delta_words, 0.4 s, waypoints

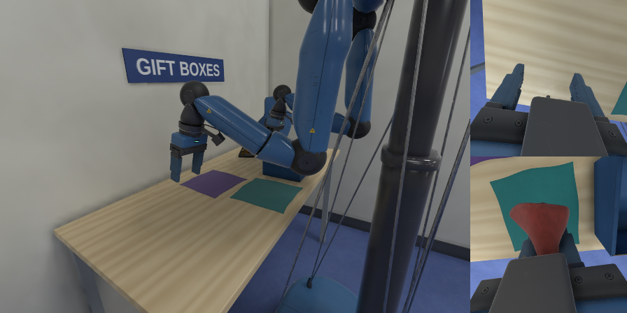R 151 260 949, -19 98 5, 55 7 83, 28. L -153 238 595, -22 97 6, 57 8 82, 70. Base. Camera 471, -1 31 95, 100 4 0

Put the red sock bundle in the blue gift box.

R right 79 down 16 away 135 tipaway 3 tipright 4 close 2 L right 0
